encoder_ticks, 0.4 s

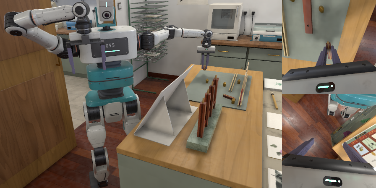R joints 131 38 -96 110 -53 98 -107, 346 -136 327, 0 0 -100, 0 100 0, 128. L joints 90 136 -97 55 -86 84 -106, -134 769 75, 0 0 -100, -42 -91 0, 19. Torso joints 391. Base. Camera 1392 -183 663, -87 24 -42, 28 96 -3
3542,2475,961,3297,1450,3158,833,128,3077,3595,945,2672,1065,3009,843,19,391,0,0,2048

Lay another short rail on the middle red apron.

3536,2479,958,3308,1444,3148,836,128,3048,3609,989,2882,1068,3031,1020,0,399,0,0,2048
